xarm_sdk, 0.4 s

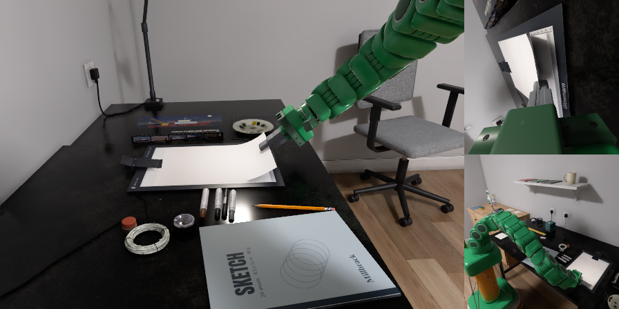R 391 -723 37, 79 -1 -61, -61 0 -79, 2. Camera 502 101 406, -3 -90 -43, -100 4 -2
arm.set_servo_cartesian([391.0, -722.7, 37.3, -127.7, -0.1, -90.6])
arm.set_gripper_position(15)

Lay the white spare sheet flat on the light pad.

arm.set_servo_cartesian([390.0, -722.1, 32.0, -127.7, -0.2, -90.5])
arm.set_gripper_position(0)
